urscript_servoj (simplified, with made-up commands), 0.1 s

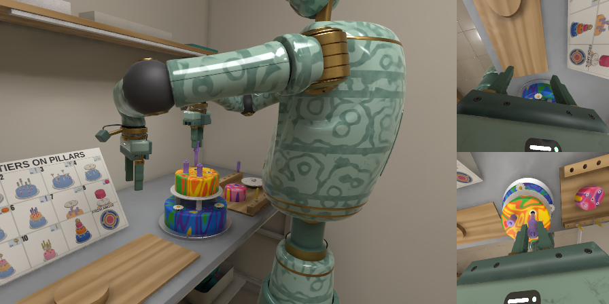R joints 64 32 -65 108 118 -133 132, 417 -133 1091, 0 0 -100, -26 -96 0, 19. L joints 78 33 -91 89 107 -98 -44, 485 168 1031, 1 2 -100, 76 -65 0, 76. Torso joints 475. Base. Camera 53 824 1292, 24 -95 -21, -96 -26 6
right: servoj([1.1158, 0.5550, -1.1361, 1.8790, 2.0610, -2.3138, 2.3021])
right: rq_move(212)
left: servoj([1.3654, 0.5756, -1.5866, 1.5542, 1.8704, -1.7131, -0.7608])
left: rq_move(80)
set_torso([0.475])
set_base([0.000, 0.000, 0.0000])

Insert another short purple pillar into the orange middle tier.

right: servoj([1.1027, 0.5556, -1.1337, 1.8784, 2.0450, -2.3082, 2.2929])
right: rq_move(255)
set_base([0.000, 0.000, 0.0002])
